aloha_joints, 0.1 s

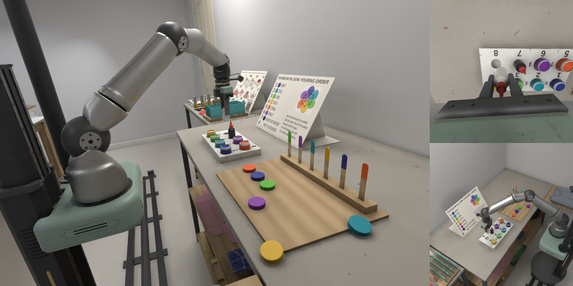R joints -20 48 31 68 -24 71 46, 557 378 139, -1 0 -100, 7 -100 0, 30. Torso joints 493. Base. Camera 208 -686 383, 24 91 -33, 95 -29 -11
[-0.342, 0.843, 0.541, 1.179, -0.419, 1.234, 0.804, 0.28, 0.493, 0.000, 0.000, 0.000]

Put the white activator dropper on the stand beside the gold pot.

[-0.376, 0.906, 0.518, 1.176, -0.436, 1.166, 0.827, 0.22, 0.493, 0.000, 0.000, 0.000]
